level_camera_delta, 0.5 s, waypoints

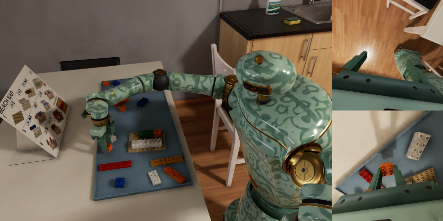R -281 741 847, 1 100 0, 26 0 97, 30. L 242 599 276, 0 100 0, -26 0 97, 110. Base. Camera 792, -3 56 83, 100 5 0

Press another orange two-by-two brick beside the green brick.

R592480584500467499490 L500500500500500500500 B500500500
